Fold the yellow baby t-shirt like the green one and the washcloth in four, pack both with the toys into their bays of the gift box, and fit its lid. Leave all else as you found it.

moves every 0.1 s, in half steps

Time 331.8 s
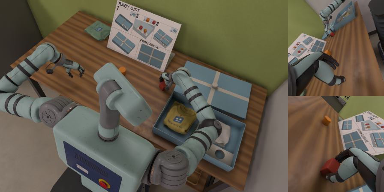C556 R544739428500600500453500588036t513513605i518562606m503562606e584702341 L422722425500600500402500480032t513483605i518438606m503438605e356694367

hold
Rt501518496i499489498m500492498
Rm500492498
hold
hold
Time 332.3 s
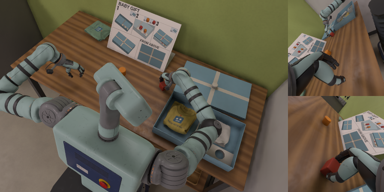C556 R544739428500600500453500588035t513514604i517562605m503562606e584702341 L422722425500600500402500480032t513483605i518438606m503438605e356694367

R500488498
R500480498
R502472496
R500466496
R500460496500498500500
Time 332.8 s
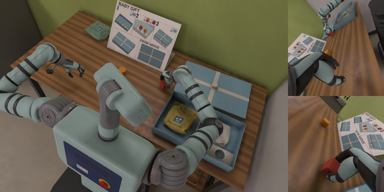C556 R544734428500600500453500588035t513514604i517561606m503562606e585699341 L422722425500600500402500480032t513483605i518438606m503438605e356694367

R502456494
R505454488500496500500
R509450480500494500500
R520450463500492502500
R529454448500488502500
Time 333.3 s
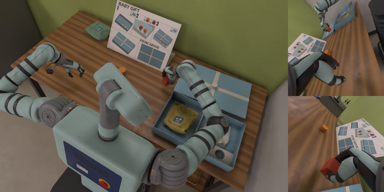C556 R546722423500600500448500586035t513514604i517561606m503562606e590692339 L422722426500600500402500480032t513483605i518438606m503438605e356694367

R531468442500488500500
R531482442500488500500
R531492444498488500500
R531494444498488500500t500517497 L500496498
R531496440498488500500
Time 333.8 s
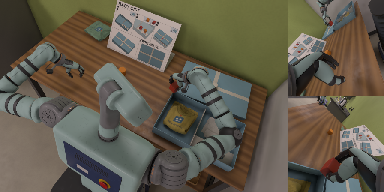C556 R555717408501600501439500579035t513514604i517561606m503562606e599691325 L422722425500600500402500480032t513483605i518438606m503438605e356694367

R532496436498488502500
R532496436498490502500
R532496436500490500500
R532496436500488500500
R532498434498488502500
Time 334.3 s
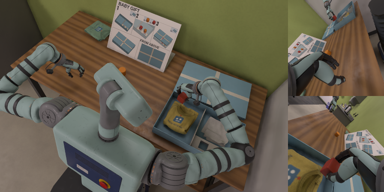C556 R564717391500600501431499572035t513514604i517561606m503561606e605689309 L422722425500600500402500480032t513483605i518438606m503438605e356694367

R532498434498488502500
R532498434498488500500
R532498434498490500500
R532498436498490500500
R530500436498488500500
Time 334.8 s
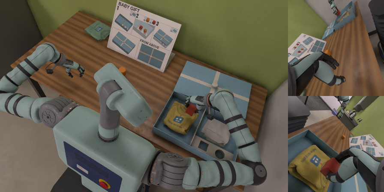C556 R572717373500600501424500565035t513514604i517561606m503561606e608685290 L422721425500600500402500480032t513483605i518438606m503438605e356694367

R530500434500488500500
R532502430500490500500
R532504426498490502500
R532508426498488500500
R532510426498488500500e483468441
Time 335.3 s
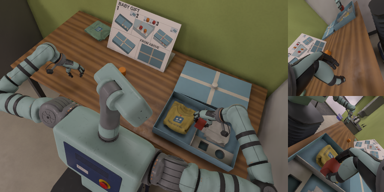C556 R581718354500600501417500556035t513514604i517561606m503561606e606677271 L422721425500600500402500480032t513483605i518438606m503438605e356694367

R528512431498490500500e483466445
R523516439498492500500e480458457
R519518453498494500500
R514518467498494500500
R509522474
